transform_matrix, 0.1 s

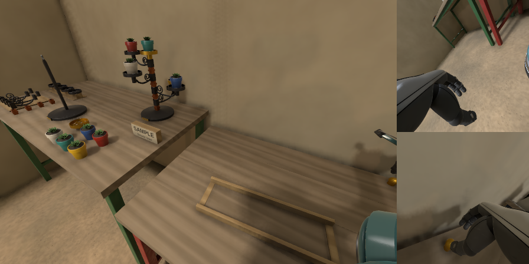R 97 -902 699, 4 -24 -97, -61 -78 17, 41, tips 15 19 124, 21 75 125, 4 75 125. L 95 420 423, 0 0 -100, -100 0 0, 49, tips 15 -15 124, 21 -79 126, 4 -79 125. Base. Head -41 33. Camera 258 -58 1133, 64 -55 -54, -65 -76 0
right matrix: 0.794 -0.607 0.036 0.097 -0.582 -0.776 -0.242 -0.902 0.175 0.171 -0.970 0.699; gripper: 0.041; thumb: 0.015 0.019 0.124; index: 0.021 0.075 0.125; middle: 0.004 0.075 0.125
left matrix: 0.002 -1.000 0.000 0.095 -1.000 -0.002 -0.004 0.420 0.004 0.000 -1.000 0.423; gripper: 0.049; thumb: 0.015 -0.015 0.124; index: 0.021 -0.079 0.126; middle: 0.004 -0.079 0.125
base: 0.000 0.000 0.000
head: -0.707 0.568

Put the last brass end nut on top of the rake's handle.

right matrix: 0.791 -0.610 0.053 0.096 -0.586 -0.779 -0.222 -0.903 0.177 0.145 -0.974 0.689; thumb: 0.015 0.018 0.124
left matrix: 0.002 -1.000 0.000 0.095 -1.000 -0.002 -0.004 0.419 0.004 0.000 -1.000 0.423; thumb: 0.015 -0.014 0.124
head: -0.706 0.568
